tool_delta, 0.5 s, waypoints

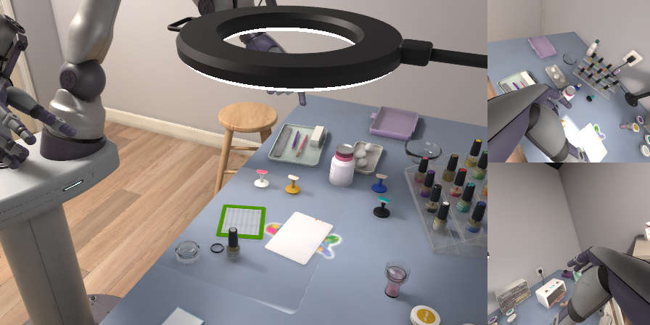R -307 330 605, 82 49 -28, -13 -32 -94, 106, tips 16 -12 136, 28 115 137, 5 116 138, -18 116 134. L 94 397 925, 11 59 -80, -69 -53 -49, 52, tips 17 0 138, 27 -102 139, 6 -36 97, -11 -30 87. Camera 641, 0 53 85, 100 0 0

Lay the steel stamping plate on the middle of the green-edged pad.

R500500500 L482476630479463551507t500504499i501496499m500499501r500500501
